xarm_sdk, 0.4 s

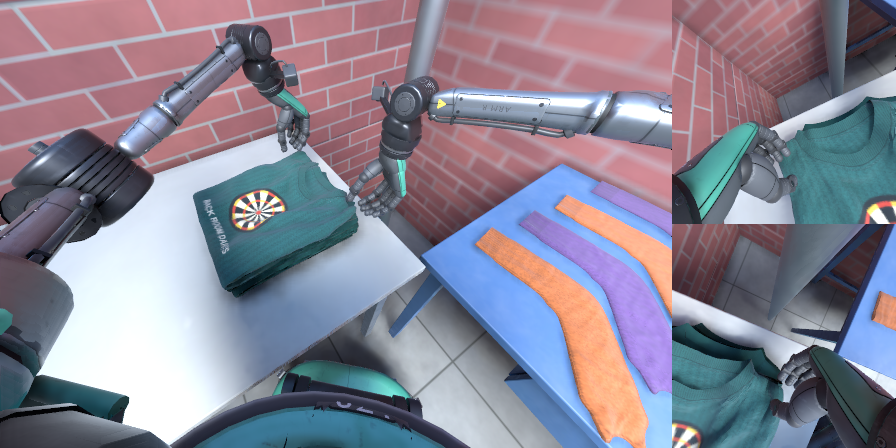R 483 34 909, -33 65 -68, 31 -60 -73, 28, tips 15 25 124, 21 69 125, 4 68 125, -12 69 122, -28 71 109. L 623 224 935, -27 19 -94, -77 55 33, 27, tips 15 -26 124, 21 -68 125, 4 -68 125, -13 -69 122, -28 -70 109. Base. Head 10 45. Camera 139 14 1273, 59 12 -80, 17 -98 -2
right.set_servo_cartesian([483.0, 33.7, 908.7, -133.0, -0.3, 27.2])
right.set_gripper_position(249)
right.move_thumb(14.7, 25.3, 124.4)
right.move_index(21.1, 68.6, 125.3)
right.move_middle(3.8, 68.3, 125.4)
right.move_ring(-12.4, 68.9, 121.9)
right.move_little(-27.6, 70.8, 109.3)
left.set_servo_cartesian([622.6, 224.4, 934.9, 160.5, -0.2, -125.4])
left.set_gripper_position(243)
left.move_thumb(14.8, -25.8, 124.5)
left.move_index(21.0, -68.2, 125.4)
left.move_middle(3.9, -68.2, 125.4)
left.move_ring(-12.9, -69.0, 121.9)
left.move_little(-27.6, -70.4, 109.3)
base.move(0.0, 0.0, 0.0)
head.move(10.0, 44.9)

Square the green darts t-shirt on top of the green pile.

right.set_servo_cartesian([487.5, 13.6, 916.3, -139.7, -0.4, 28.5])
right.set_gripper_position(251)
right.move_thumb(14.8, 25.1, 124.4)
right.move_index(21.1, 68.6, 125.2)
right.move_middle(3.9, 68.0, 125.4)
right.move_ring(-12.4, 69.2, 121.8)
right.move_little(-27.5, 71.0, 109.3)
left.set_gripper_position(242)
left.move_thumb(14.9, -26.0, 124.6)
left.move_index(21.0, -68.3, 125.4)
left.move_middle(3.9, -68.3, 125.4)
left.move_ring(-12.8, -68.3, 121.9)
left.move_little(-27.6, -69.9, 109.4)
